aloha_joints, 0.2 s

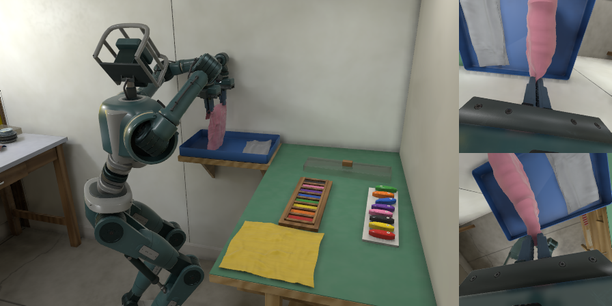R joints 135 -5 -107 82 -47 73 36, 380 127 216, 11 11 -99, 66 -75 -1, 8. L joints 122 45 -105 84 -69 100 -99, 495 267 212, 0 0 -100, -69 73 0, 3. Torso joints 268. Base. Camera -155 -1461 658, 34 87 -36, 93 -37 -3
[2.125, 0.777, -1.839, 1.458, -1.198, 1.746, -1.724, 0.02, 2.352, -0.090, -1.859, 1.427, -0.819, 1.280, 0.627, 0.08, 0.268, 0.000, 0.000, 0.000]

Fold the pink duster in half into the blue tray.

[2.102, 0.744, -1.839, 1.424, -1.204, 1.728, -1.729, 0.05, 2.335, -0.073, -1.876, 1.436, -0.834, 1.268, 0.612, 0.05, 0.268, 0.000, 0.000, 0.000]
